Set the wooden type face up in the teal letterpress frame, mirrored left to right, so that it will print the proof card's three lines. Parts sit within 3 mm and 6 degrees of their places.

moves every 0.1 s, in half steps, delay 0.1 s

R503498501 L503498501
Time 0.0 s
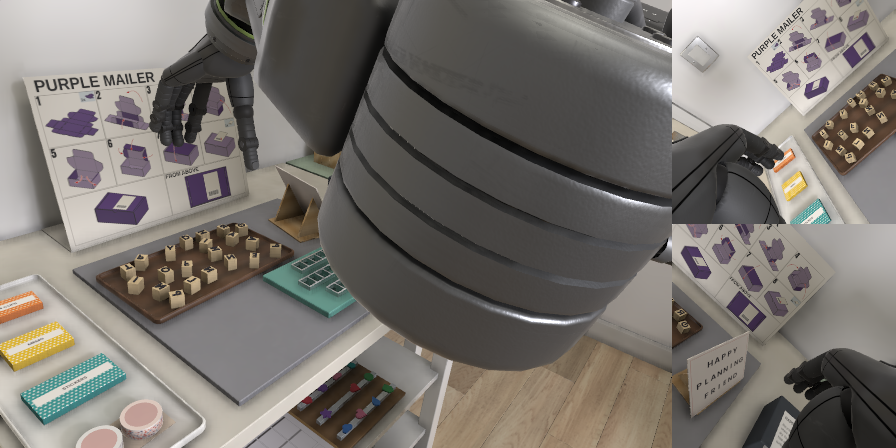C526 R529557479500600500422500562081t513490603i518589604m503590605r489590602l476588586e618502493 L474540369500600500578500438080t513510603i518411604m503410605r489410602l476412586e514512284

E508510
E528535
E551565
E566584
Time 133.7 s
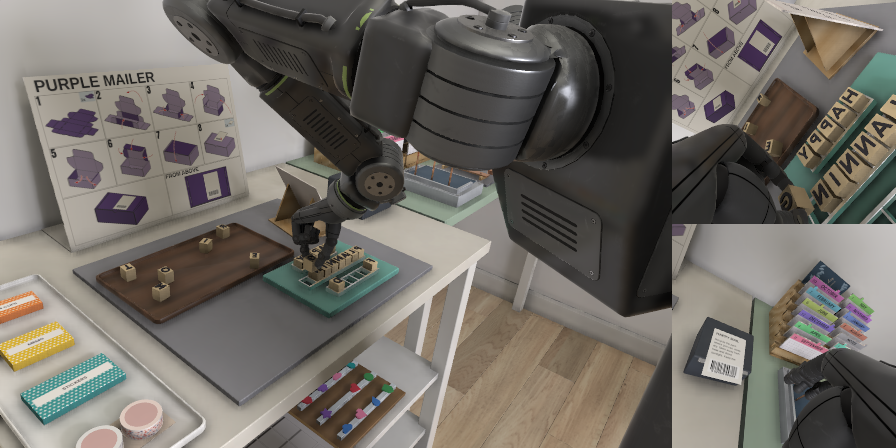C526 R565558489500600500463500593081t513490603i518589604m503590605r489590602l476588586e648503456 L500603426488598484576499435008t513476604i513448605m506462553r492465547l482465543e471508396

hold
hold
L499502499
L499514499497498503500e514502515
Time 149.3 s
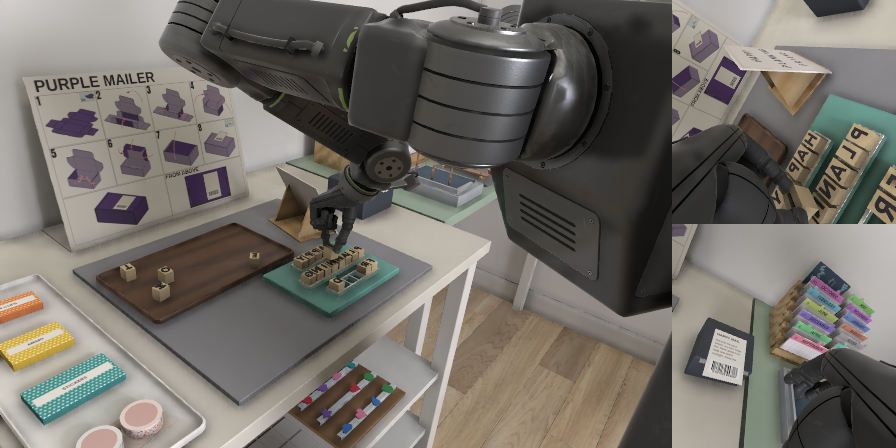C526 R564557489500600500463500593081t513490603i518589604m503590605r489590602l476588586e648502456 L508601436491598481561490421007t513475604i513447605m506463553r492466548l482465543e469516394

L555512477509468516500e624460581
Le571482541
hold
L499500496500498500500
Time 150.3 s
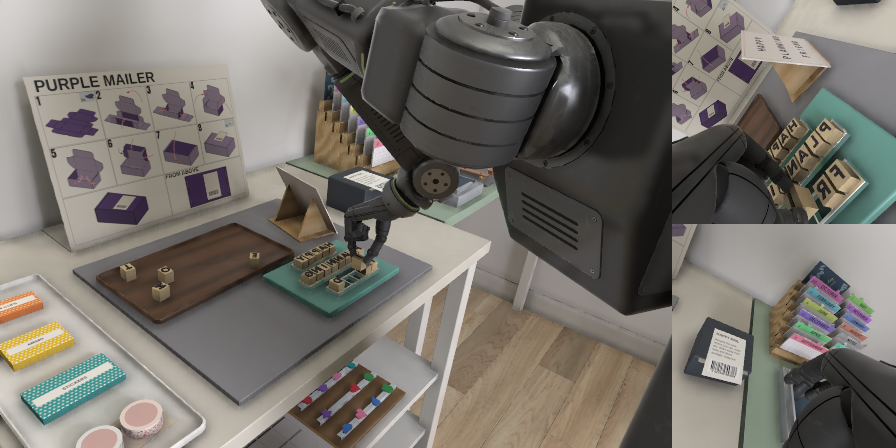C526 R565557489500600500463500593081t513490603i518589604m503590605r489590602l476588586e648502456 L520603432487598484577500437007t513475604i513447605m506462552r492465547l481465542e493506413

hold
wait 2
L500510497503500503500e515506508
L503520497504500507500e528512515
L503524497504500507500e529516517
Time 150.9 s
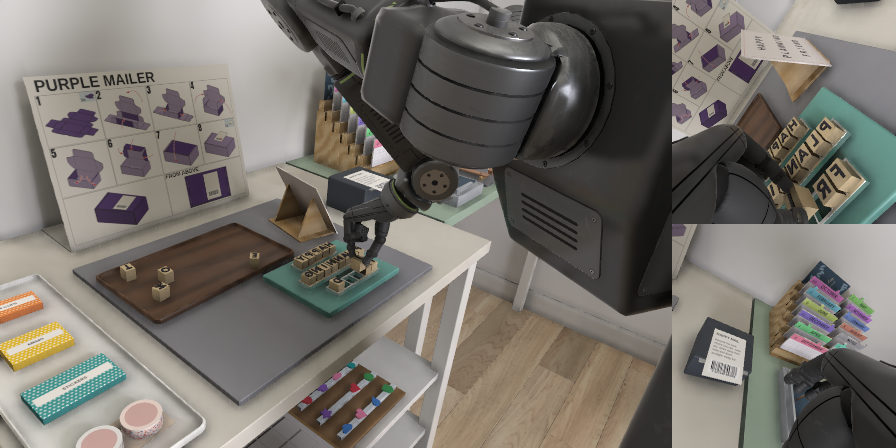C526 R564557489500600500463500593081t513490603i518589604m503590605r489590602l476588586e648502456 L520603432487598484577500437007t513475604i513447605m506462552r492465547l481465542e493506413

L501522499e522518512
L501520499
L499516499
L499512499
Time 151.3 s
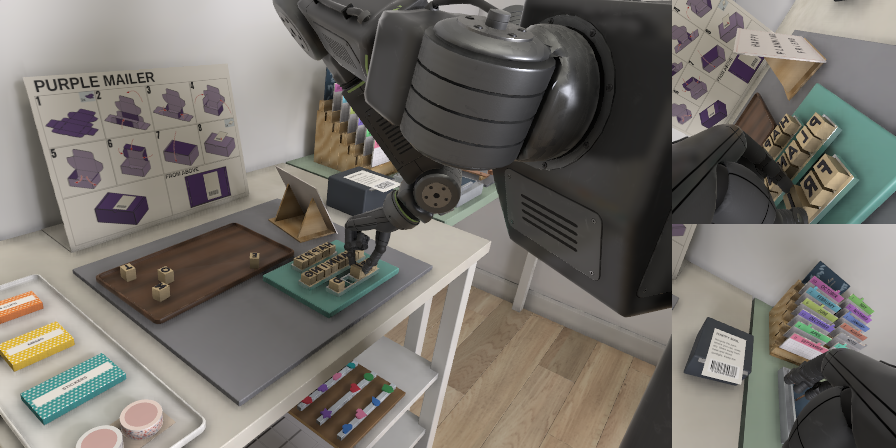C526 R565557489500600500463500593081t513490603i518589604m503590605r489590602l476588586e648502456 L520607432483598486577504437007t513475604i513447605m506462552r492465547l481465542e497508415

hold
L500502497
hold
hold
Lt501494499i501506499
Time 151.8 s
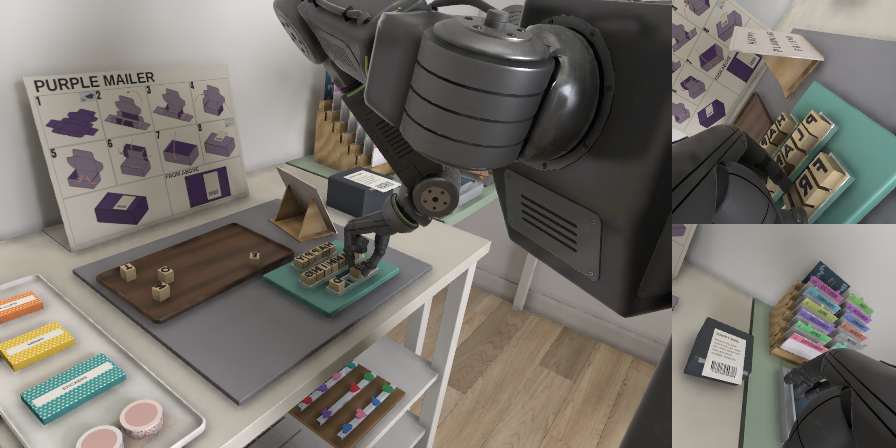C526 R565557489500600500463500593081t513490603i518589604m503590605r489590602l476588586e648502456 L520608432483598486577504437007t512475604i513447605m506462552r492465547l481465542e497510415

Lt500501500i500501500
Li500499500
L500498497t500502500i500499500
Lt500502500i500498500
L500492497t500503500i500498500
L499480499t500502500
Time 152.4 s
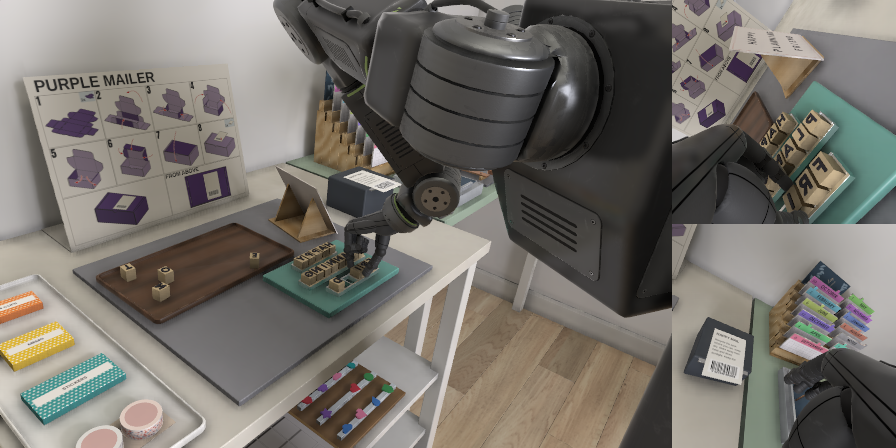C526 R564557489500600500463500593081t513490603i518589604m503590605r489590602l476588586e648502456 L520608432483598486577504437011t512477605i513444606m506462552r492465547l481465542e497510415

L496466498500502500500m500501504r500501504l500501503
L477462502500510494500i500499500m500500505r500501503e473458479
L453466505499522490500m500500505r500501506l501501505
L417474511498538483500i500499500m500499504l501501502
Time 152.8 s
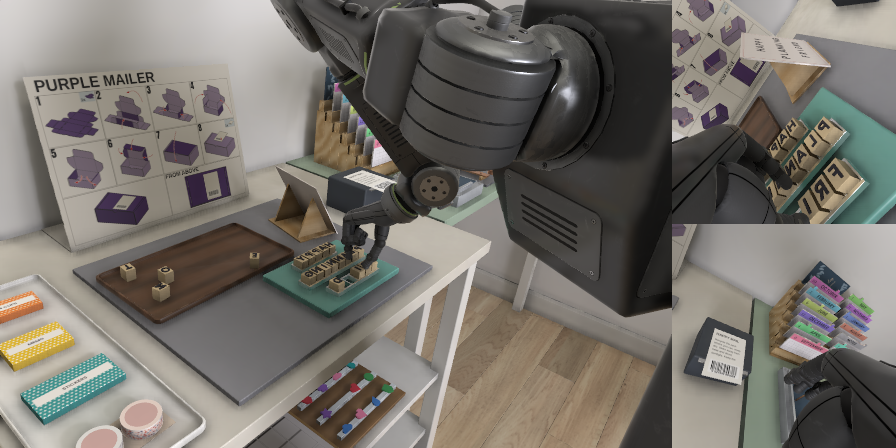C526 R565557489500600500463500593081t513490603i518589604m503590605r489590602l476588586e648502456 L519604432484598486576503435013t512479604i513443606m506463556r492466550l481466545e496506414

L386480515499554479500l500500501e357470387
L365488516501564477500r500500502l500500501e322502340
L355494517505570479500m500500502e325532310
L349504517509572481500e352548302
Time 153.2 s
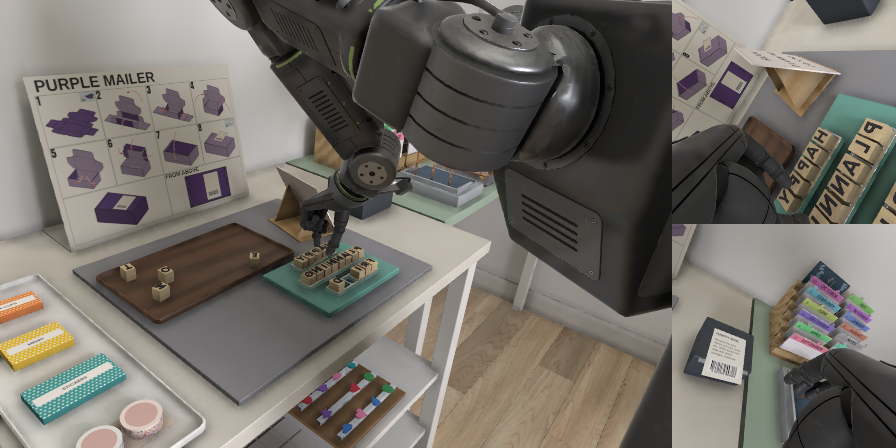C526 R565558489500600500463500593081t513490603i518589604m503590605r489590602l476588586e648502456 L502601436492599488554494416014t512479605i513442606m506462559r492466554l482467547e477500399

L354512515515572484500r500500501l500500501e395554325
L375522512516560488500l500500501e432554364
L405528509516546491500m500501501l501501502e461552411
L442522505512528495500e479538448
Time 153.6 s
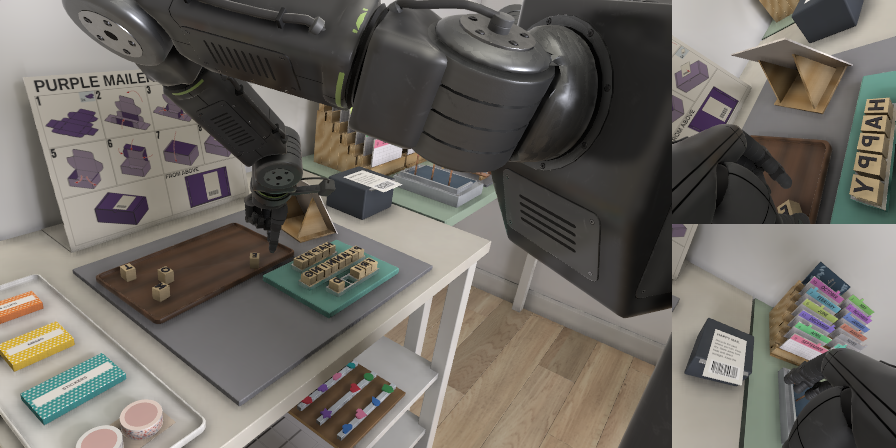C526 R564557489500600500463500593081t513490603i518589604m503590605r489590602l476588586e648502456 L480603439499600496519496402014t512479605i513442606m506462561r492466556l482467549e457507371

L470514500
Lm500500501
hold
hold
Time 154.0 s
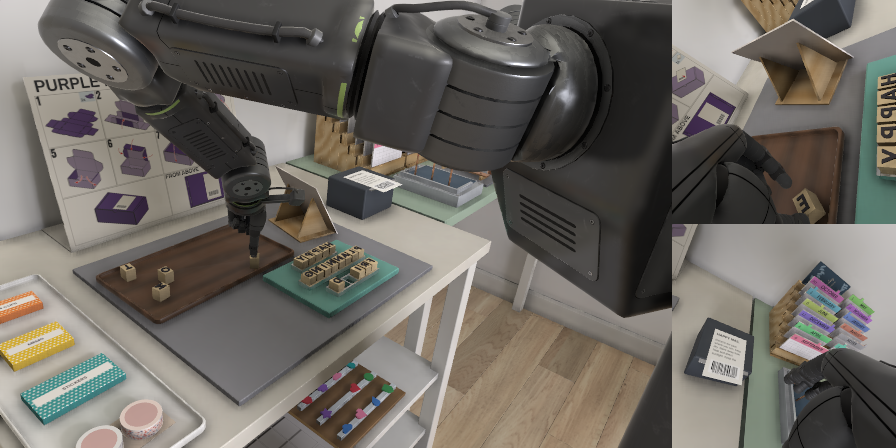C526 R564557489500600500463500593081t513490603i518589604m503590605r489590602l476588586e648502456 L475606439500600500510500401014t512479605i513442606m506463562r492466556l483468550e454512364

L501498499
hold
hold
hold
L503498500
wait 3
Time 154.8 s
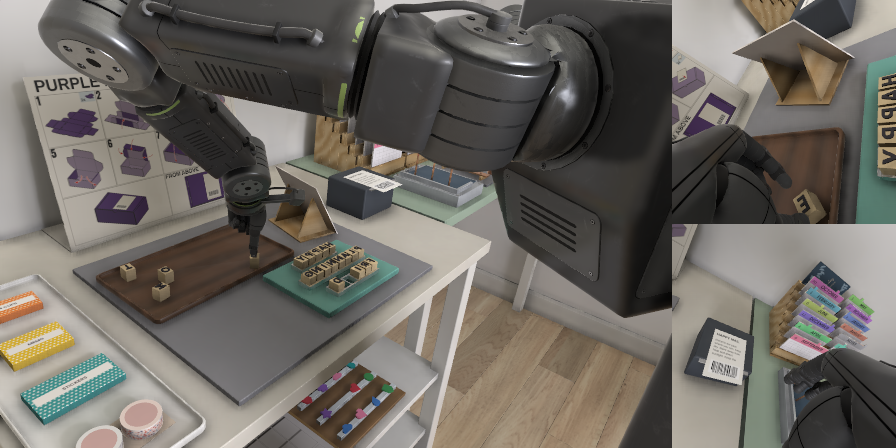C526 R564557489500600500463500593081t513490603i518589604m503590605r489590602l476588586e648502456 L475606439500600500511500401014t512479605i513442606m506463562r492466556l483468550e454512364

L503512497
L503524497500500503500e499532501
L501530499e497540500
L501526499e497534500
L501518499e501522501
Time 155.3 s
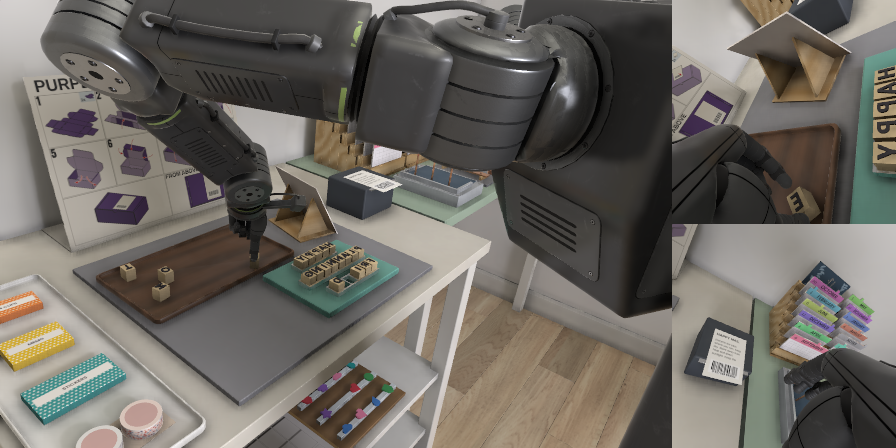C526 R564557489500600500463500593081t513490603i518589604m503590605r489590602l476588586e648502456 L475608439500600500511500401014t512479605i513442606m506463562r492466556l483468550e454515364

Le501516501
hold
hold
hold
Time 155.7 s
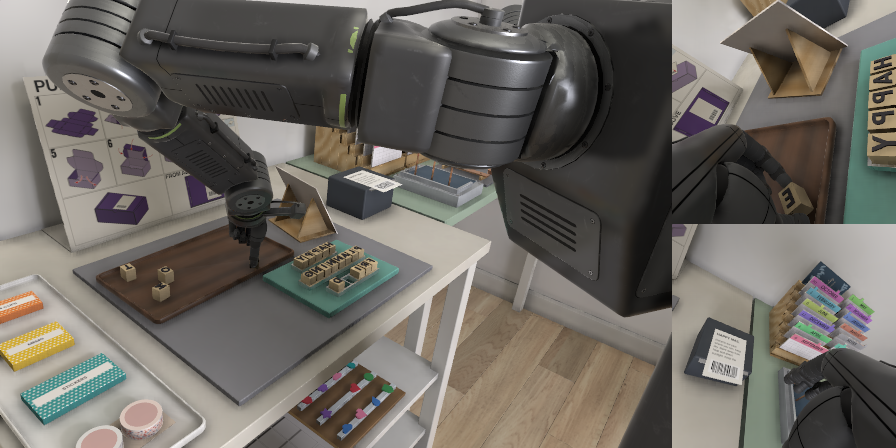C526 R564557489500600500463500593081t513490603i518589604m503590605r489590602l476588586e648502456 L475611439499600500511500401014t512479605i513442606m506463562r492466556l483468550e454518364

L501498499
Lt501497500i500504500
Lt501495500i500506500
Lt500495500i500506500
Lt500496500i500506500e500510497
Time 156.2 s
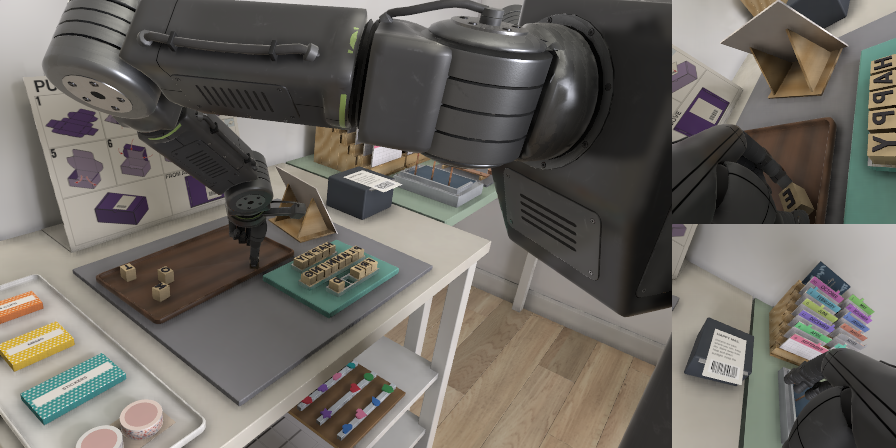C526 R564557489500600500463500593081t513490603i518589604m503590605r489590602l476588586e648502456 L475611439499600500511500401009t513476605i513446606m506463562r492466556l483468550e454519364

L501498499t500497499i500505499
Lt501492498i501509497m500500498r500500498l500499499
L501496499t501488496i502513495m500500497l500500498e499510493
L501490499t501487496i502511496r500500497e498508489
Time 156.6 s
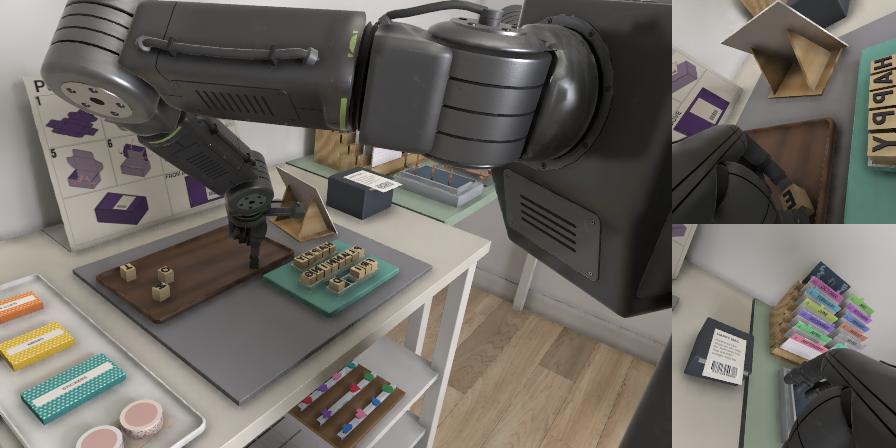C526 R564557489500600500463500593081t513490603i518589604m503590605r489590602l476588586e648502456 L475611439499600500511500401008t512476605i513447606m506463562r492466555l483467550e454520363

L501482499t501486496i502512496m500500497l500500498e496504484
L501466499r500500498l501500498e495494480
L506454497500498500500m500500497r500500498e495492477
L521450494496490498500r500500498l501500498e497496481
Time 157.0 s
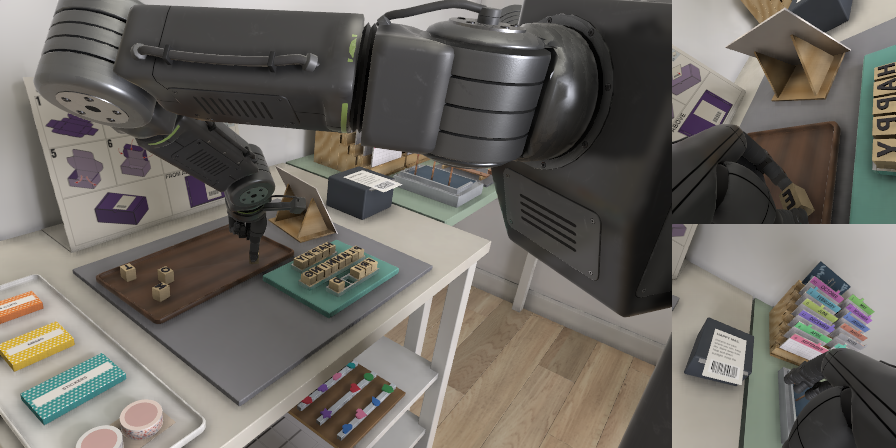C526 R564557489500600500463500593081t513490603i518589604m503590605r489590602l476588586e648502456 L475608439499600500511500401007t512475604i513448605m506463558r492466552l483467547e453520360

L543454488492478497500e499502493
L576464479489460497500m500500498r500500498l500500498
L604474472489444497500
L624484467493434498500m500500498r500500498
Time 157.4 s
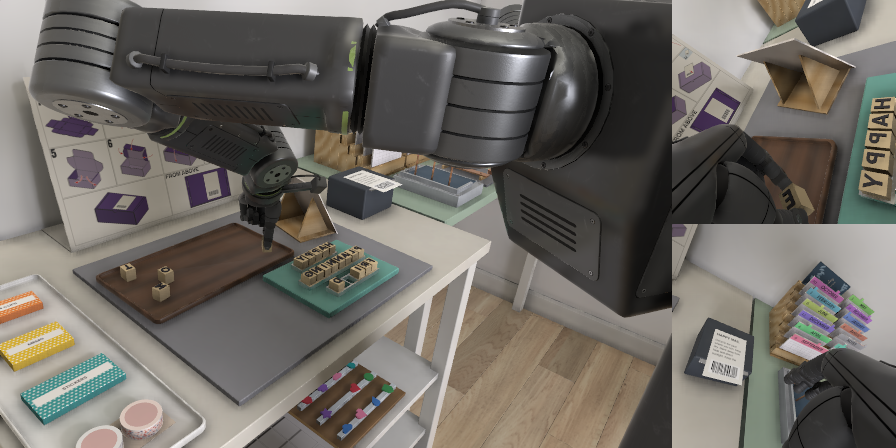C526 R564557489500600500463500593081t513490603i518589604m503590605r489590602l476588586e648502456 L482601437501600496524495403007t512475604i513448605m506463556r492467550l483467545e453520358

L632490466497430500500m500500498l500499499e530522603
L636498464503430500500e551506638
L636504464506434503500e590452689
L612512468508442506500m500499499r499499499l500499499e629406705
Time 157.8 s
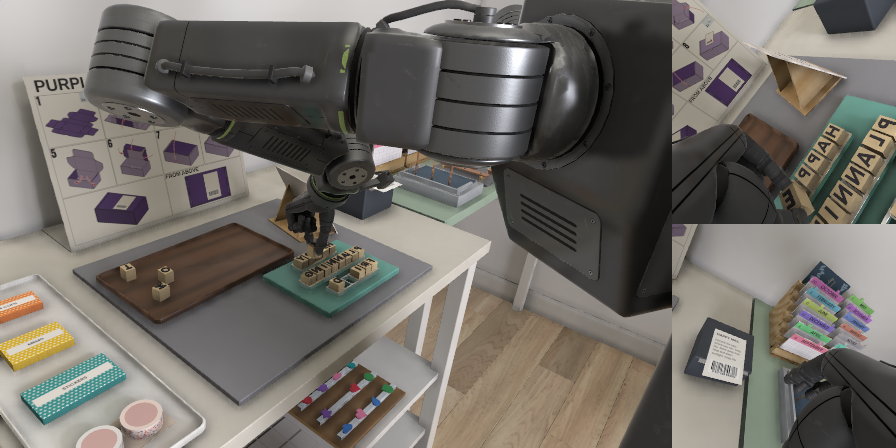C526 R564557489500600500463500593081t513490603i518589604m503590605r489590602l476588586e648502456 L503600432504600495559493419007t512475604i513448605m506463554r492467549l482466544e457524373

L580516475508454512500e650400686
L543512482507470510500e618424622
L517506489504484507500e572458564
Lt502487496r500499499l500499500
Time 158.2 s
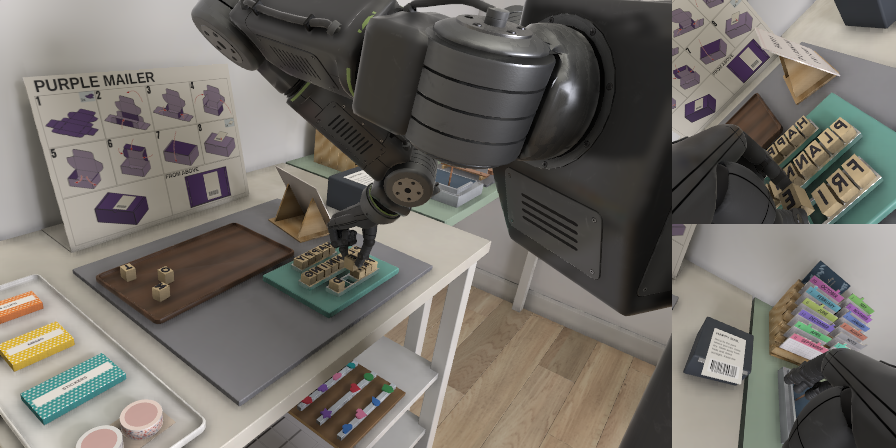C526 R565558489500600500463500593081t513490603i518589604m503590605r489590602l476588586e648502456 L517602429501600500576499435008t512475604i513448605m506462553r491466548l482466543e476511401

hold
hold
hold
L501514499498500504500
